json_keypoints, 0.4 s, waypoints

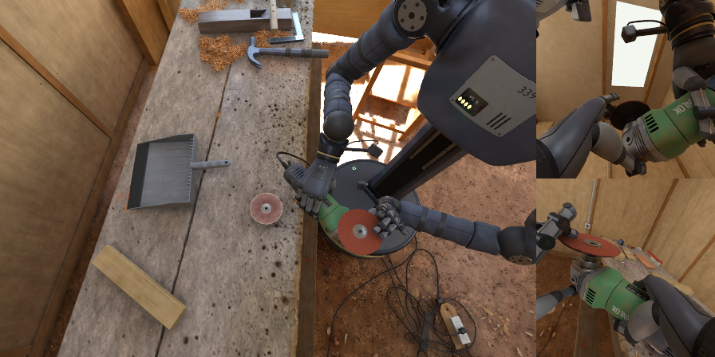R 437 -82 122, 19 37 -91, 93 22 29, 27, tips 22 26 122, 19 74 124, 4 61 122, -11 65 121, -29 70 109. L 416 28 171, 98 0 20, 20 -4 -98, 96, tips 17 9 123, 25 -132 109, 4 -97 124, -13 -97 121, -37 -121 88. Camera 659 -17 793, -23 -31 -92, -77 63 -1
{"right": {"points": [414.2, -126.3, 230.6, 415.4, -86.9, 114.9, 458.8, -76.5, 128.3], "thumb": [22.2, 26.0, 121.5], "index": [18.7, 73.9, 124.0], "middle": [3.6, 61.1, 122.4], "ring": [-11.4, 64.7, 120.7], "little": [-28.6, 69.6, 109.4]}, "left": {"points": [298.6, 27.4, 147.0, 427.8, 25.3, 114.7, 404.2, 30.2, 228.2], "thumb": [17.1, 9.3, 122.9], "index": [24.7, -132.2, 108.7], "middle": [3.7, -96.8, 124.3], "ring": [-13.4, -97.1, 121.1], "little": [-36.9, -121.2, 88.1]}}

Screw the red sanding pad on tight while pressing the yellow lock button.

{"right": {"points": [412.9, -127.6, 236.7, 421.2, -85.2, 123.6, 450.5, -78.2, 132.8], "thumb": [22.5, 72.0, 97.6], "index": [20.3, 42.1, 114.3], "middle": [4.9, 55.6, 119.5], "ring": [-11.4, 64.9, 120.8], "little": [-27.7, 67.8, 109.2]}, "left": {"points": [297.5, 27.6, 146.9, 426.8, 25.5, 114.5, 403.2, 30.5, 228.0], "thumb": [10.6, 7.5, 122.5], "index": [24.9, -132.4, 108.7], "middle": [4.4, -75.6, 122.9], "ring": [-11.7, -76.0, 120.6], "little": [-36.8, -121.8, 87.8]}}
